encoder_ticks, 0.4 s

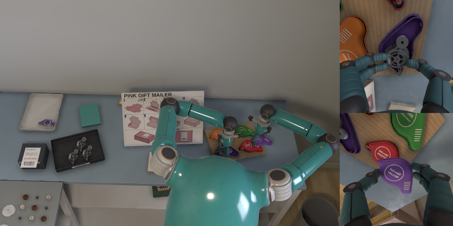R joints 94 66 -69 114 -92 88 -83, 458 -182 82, 2 -3 -100, 89 -46 3, 66, tips 0 -42 145, 12 39 146, -12 44 147. L joints 100 34 -78 110 -98 85 -62, 382 -15 28, 0 0 -100, -93 -36 0, 35, tips 0 27 129, 12 -25 130, -12 -25 130. Torso joints 424. Base. Camera -694 84 1652, 61 11 -79, 22 -98 3
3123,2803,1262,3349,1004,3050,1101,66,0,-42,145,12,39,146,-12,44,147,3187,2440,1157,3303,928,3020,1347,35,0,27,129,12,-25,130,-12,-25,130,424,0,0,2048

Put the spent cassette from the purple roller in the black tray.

3123,2803,1261,3349,1004,3050,1101,51,0,-29,144,12,28,145,-12,35,146,3225,2473,1199,3335,991,3058,1363,31,0,25,129,12,-24,129,-12,-24,129,424,0,0,2048
